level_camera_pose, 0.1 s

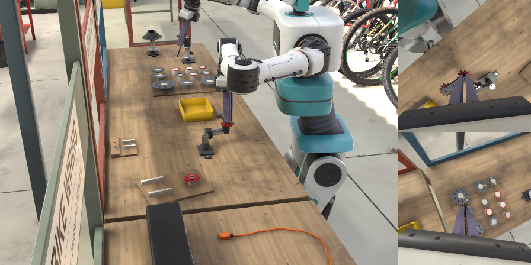R -98 584 2223, -31 94 14, 38 -2 92, 4. L 86 704 1626, 0 100 0, -33 0 -94, 8. Base. Camera 799, -1 42 91, 100 2 0
R475646806469594514538498592004 L521676656500600500467500406008 B500500500

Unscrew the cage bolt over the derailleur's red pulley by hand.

R476646806469594514538498592000 L522676657500600500513500401000
